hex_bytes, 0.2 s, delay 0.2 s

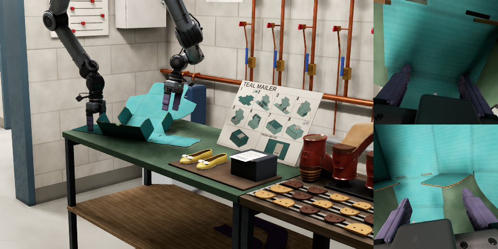R -71 479 2403, -18 98 -10, 45 17 88, 88. L -423 590 2492, 0 100 0, -47 0 -88, 82. Base. Camera 1405, 0 23 97, 100 -1 0

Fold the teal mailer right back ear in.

80D7FF7FE8147E280A0008008008008008008001EB800800800
